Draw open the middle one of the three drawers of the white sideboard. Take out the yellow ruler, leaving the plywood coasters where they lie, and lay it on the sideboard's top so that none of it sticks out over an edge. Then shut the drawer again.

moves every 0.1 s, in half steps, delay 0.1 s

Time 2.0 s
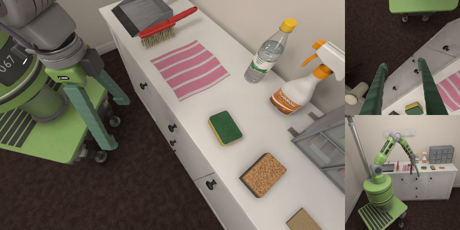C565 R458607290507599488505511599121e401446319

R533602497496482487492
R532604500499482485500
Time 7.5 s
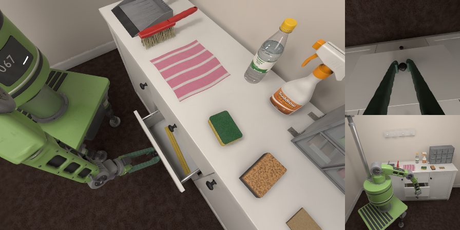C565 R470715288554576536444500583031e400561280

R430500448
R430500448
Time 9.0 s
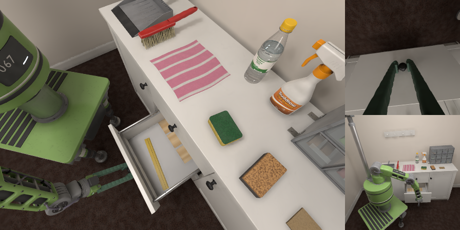C565 R440715268553576536444500583031e381560263

hold
hold
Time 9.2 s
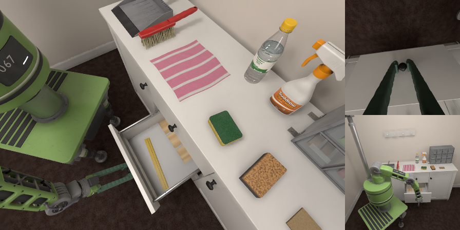C565 R440715268553576536444500583032e381560263

hold
hold
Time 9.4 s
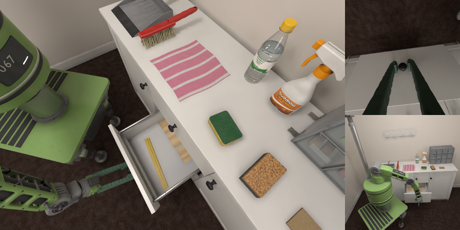C565 R440715268553576536444500583043e381560263

hold
R500500500500500500511
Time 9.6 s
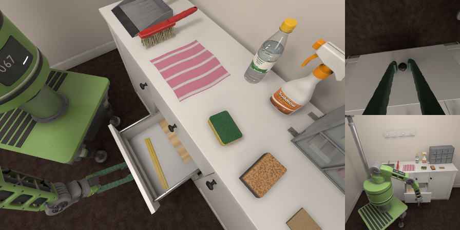C565 R440715268553576536444500583044e381560263

R496488493500502500500
R489472485501502502500
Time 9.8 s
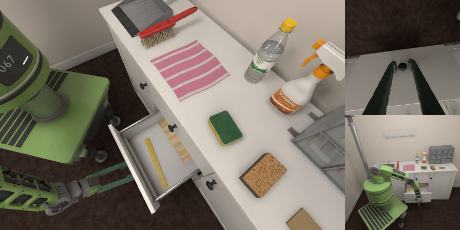C565 R440715268553576536444500583048e381560263

R492446482500506506500
R502426480502510512500
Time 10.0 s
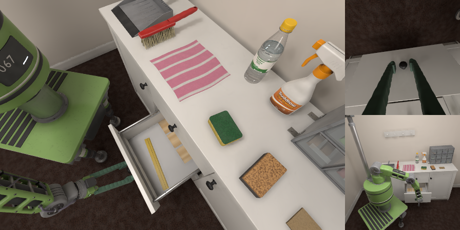C565 R438711266553577536445499584055e380556262

R506410485503512516500
R503400491504514518500
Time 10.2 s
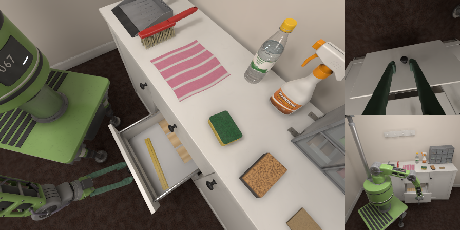C565 R439702264551579533449497586055e382546259

R503396495502516518500
R503398497501516516500
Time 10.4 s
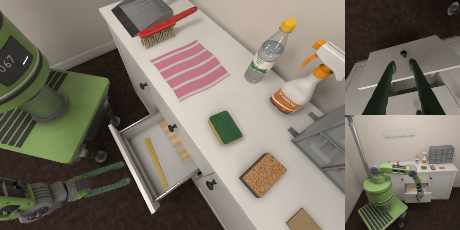C565 R439690263548582530455493589055e386532258

R511414490499520515500
R521436480494524515500
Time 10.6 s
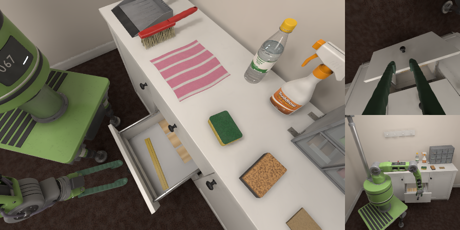C565 R439682263546585528460492591055e389518259

R534462470489526512500
R543484458487528511500
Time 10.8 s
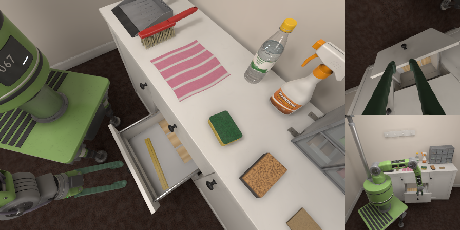C565 R442674260543588519472493596055e392509262

R546498453487530511500
R545502451484530509500
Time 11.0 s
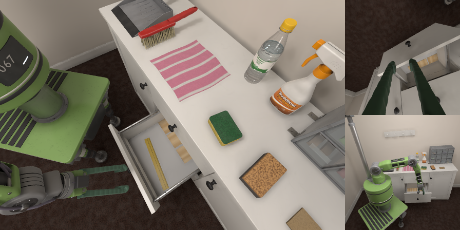C565 R447673255541591510483497598055e396505265

R539502460486532509500
R535502467489532510500
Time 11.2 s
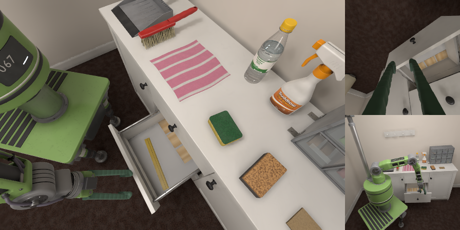C565 R452673250538592501494501600055e400504269

R531500479489532512500
R527500491492532513500
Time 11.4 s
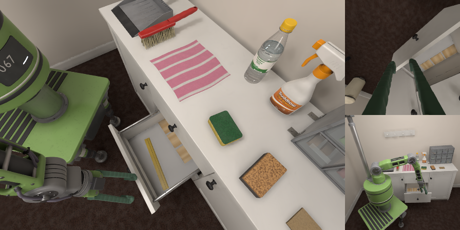C565 R455673247534594493506505600055e404504273

R520498504496532512500
R517498513497532511500
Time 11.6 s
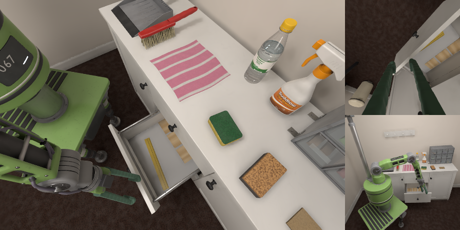C565 R458673246528595487518508598055e408504277

R517498526500532513500
R513498540504532511500
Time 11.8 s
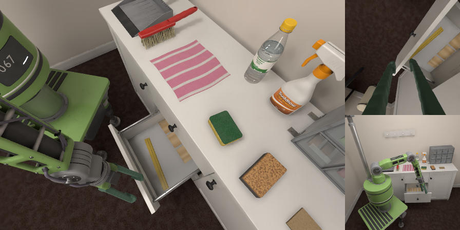C565 R459673248522596484529509595055e412503282

R511498553508530512500
R511496566511530513500
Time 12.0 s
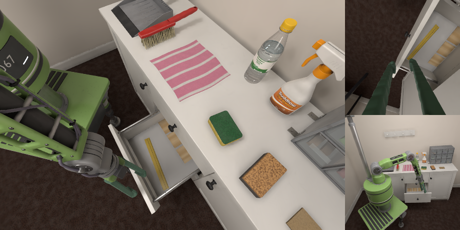C565 R460673252518597483538509592055e416503287

R511496585515530512500
R513496595516528511500
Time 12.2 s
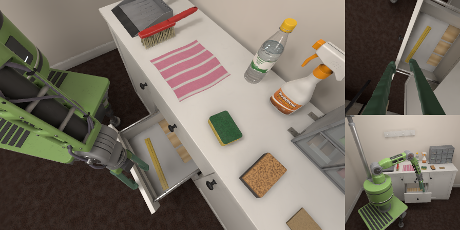C565 R462672261509599486550507586055e419503292

R514496592516524509500
R512496587516520509500
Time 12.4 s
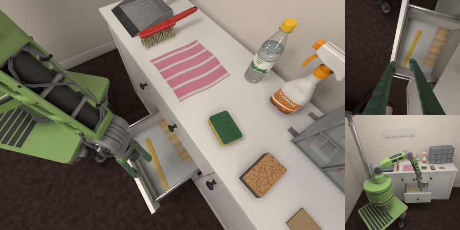C565 R464672271504600491558505581055e422503297

R510494568515514506500
R509494546511508503500
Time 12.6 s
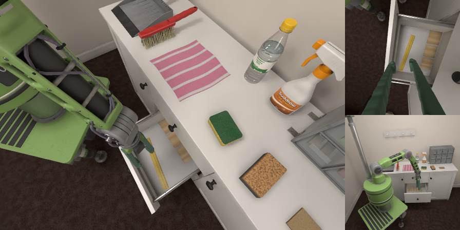C565 R465671281501600496563502577055e424503301

R504498524
R501500508503502501500
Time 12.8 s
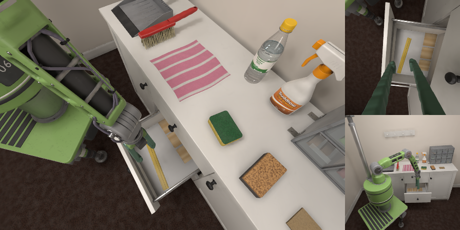C565 R466671285500600499565501576055e425502303

hold
hold
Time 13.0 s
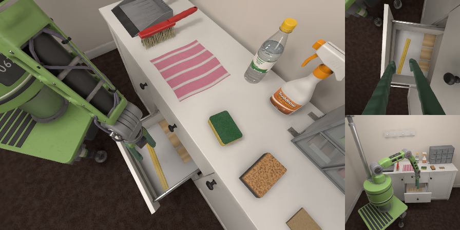C565 R466671285500600500566501575055e425503304

hold
hold
R501510502500506500474
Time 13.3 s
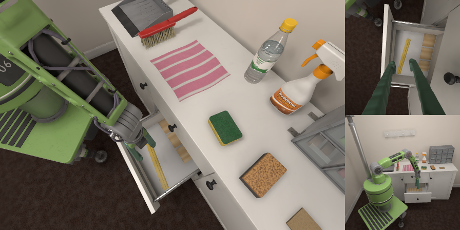C565 R466671285500600500566500575055e425503304

R500524506500512500500
R499538511500520500500
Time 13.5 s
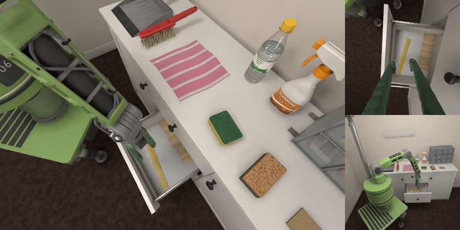C565 R466671285500600500567500574055e425503304

R498550513500528500500
R499560515499532498500
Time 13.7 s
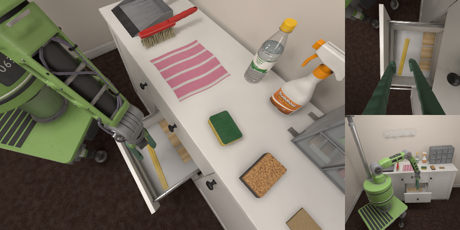C565 R466675286499600500572501569048e426507304

R499568517499534498500
R499582515500532500500
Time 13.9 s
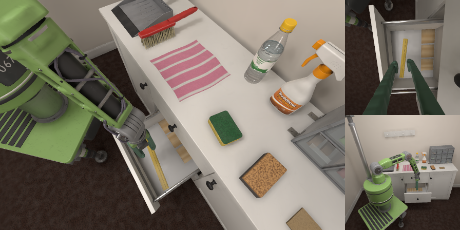C565 R466682288499600500580501560031e427513305

R500596513500526500500
R501604508499516498500
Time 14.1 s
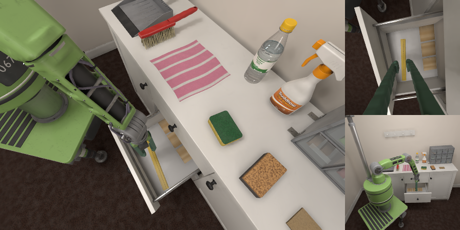C565 R466688289499600500585501552029e427521306

R499604504499508498500
R498602501
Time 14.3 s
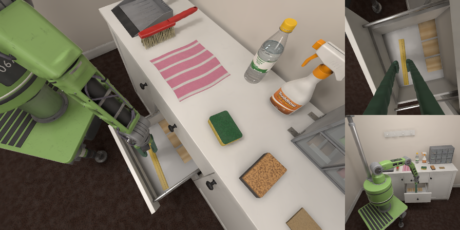C565 R466702291498600500590502543029e427533307

R500598500
R500582500
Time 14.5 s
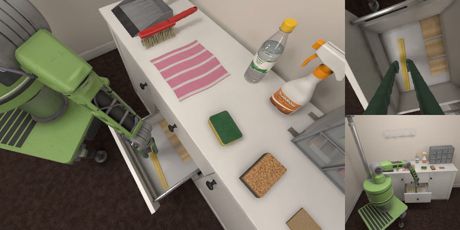C565 R465713291498600501591502542029e425545308

R500564500
R502546499
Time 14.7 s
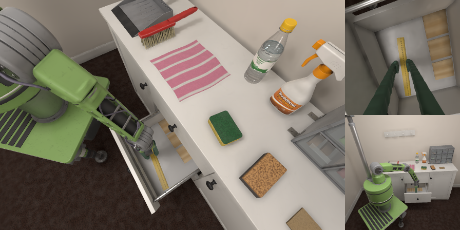C565 R465722291498600501591502542029e421557309

R500532500
R502516499
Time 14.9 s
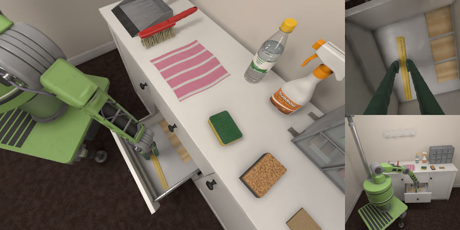C565 R465728291498600501591502542029e418564310

hold
hold
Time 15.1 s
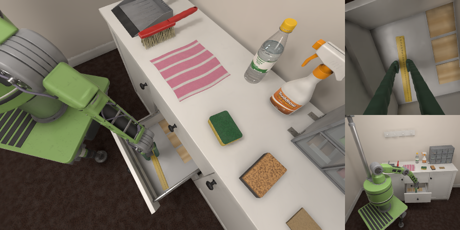C565 R465730291498600500591501542029e417567311

hold
R499498503497500499500
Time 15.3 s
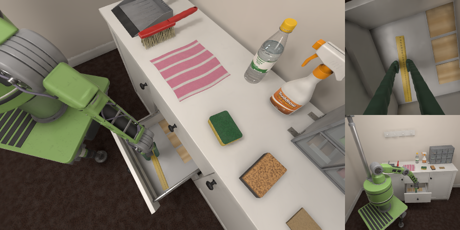C565 R465730291499600500591501542029e417566311

hold
R498504501
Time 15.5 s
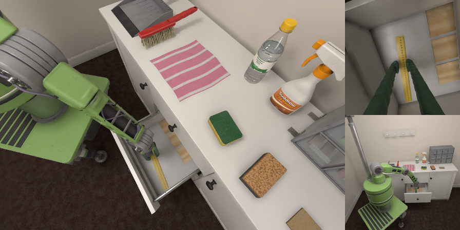C565 R465730291499600500591501542029e418566311

R498510501
R498512501
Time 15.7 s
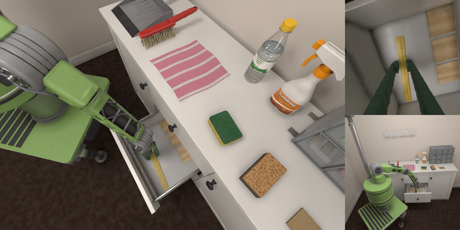C565 R465730291499600499591501542029e418566311

R500510500
R500510500
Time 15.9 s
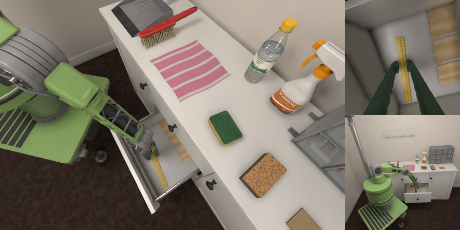C565 R465731291499600499591501542029e417567311

R503508501
hold
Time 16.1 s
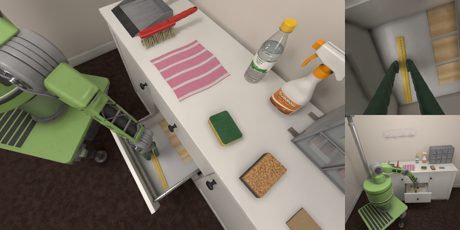C565 R465731291500600499591500542028e417568311

hold
hold
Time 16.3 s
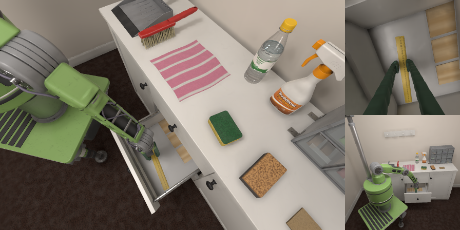C565 R466731291500600499591500542028e417568311

R496512501
R496514501
hold
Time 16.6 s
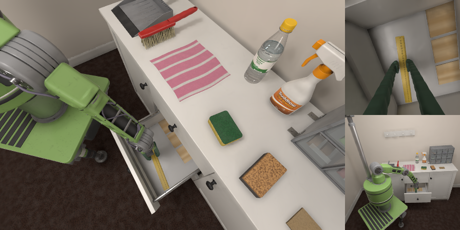C565 R466731291500600499591500542028e417568311

hold
hold
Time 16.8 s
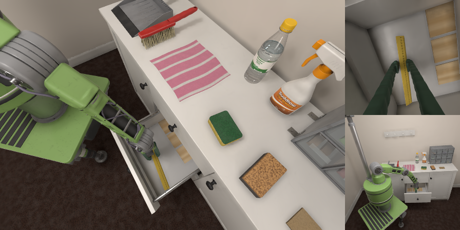C565 R466731291500600500590500543029e416568311

hold
hold
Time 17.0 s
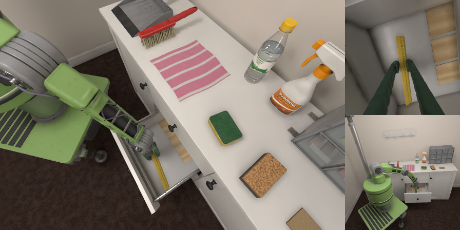C565 R466731291500600500590500543029e416568311

R496514501
hold
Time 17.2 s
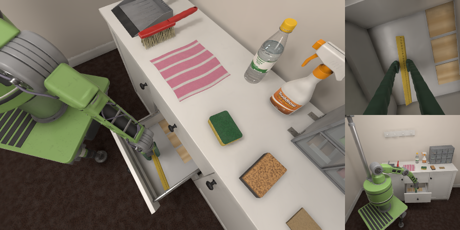C565 R466731291500600500590500543029e416568311

hold
hold
